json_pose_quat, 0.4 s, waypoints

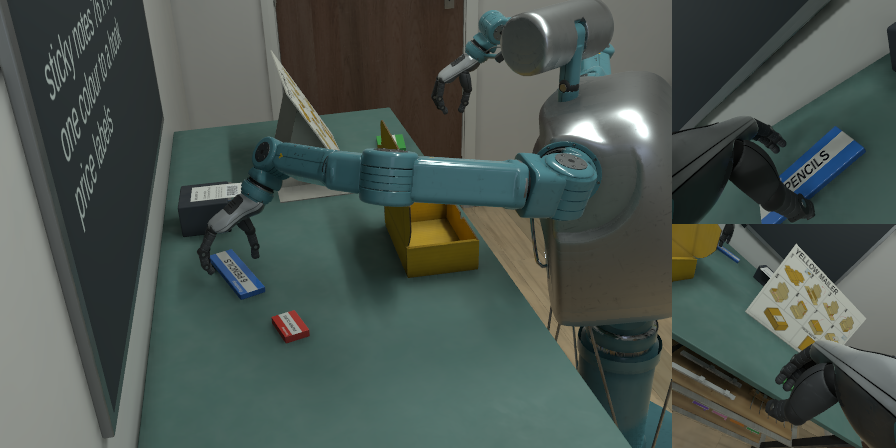R 458 -349 956, 0 0 -100, 94 35 0, 25, tips 15 27 125, 21 66 125, 4 67 125. L 730 353 862, 2 2 -100, -65 -76 -2, 81, tips 15 1 124, 21 -95 125, 4 -95 126. Base. Camera 25 1450 1582, 35 -82 -46, -93 -37 -6
{"right": {"position": [0.458, -0.349, 0.956], "rotation": [0.001, -0.572, -0.821, 0.000], "gripper": 0.025, "thumb": [0.015, 0.027, 0.125], "index": [0.021, 0.066, 0.125], "middle": [0.004, 0.067, 0.125]}, "left": {"position": [0.730, 0.353, 0.862], "rotation": [0.010, -0.938, 0.347, -0.005], "gripper": 0.081, "thumb": [0.015, 0.001, 0.124], "index": [0.021, -0.095, 0.125], "middle": [0.004, -0.095, 0.126]}, "base": [0.000, 0.000, 0.000]}

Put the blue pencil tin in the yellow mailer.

{"right": {"position": [0.458, -0.350, 0.956], "thumb": [0.016, 0.027, 0.124], "index": [0.021, 0.067, 0.126], "middle": [0.004, 0.068, 0.126]}, "left": {"position": [0.730, 0.354, 0.833]}}
